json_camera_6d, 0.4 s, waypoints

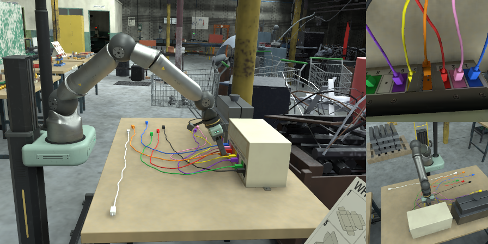R 160 117 1340, 35 89 28, -9 -27 96, 14. Base. Camera 533, 3 -96 -27
{"arm": {"position": [0.160, 0.117, 1.340], "rotation": [-0.931, 0.364, 0.014, -0.090, -0.269, 0.959], "gripper": 0.014}, "base": [0.000, 0.000, 0.000]}

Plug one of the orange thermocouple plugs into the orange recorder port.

{"arm": {"position": [0.166, 0.118, 1.341], "rotation": [-0.933, 0.360, 0.014, -0.090, -0.270, 0.959], "gripper": 0.000}, "base": [0.000, 0.000, 0.000]}
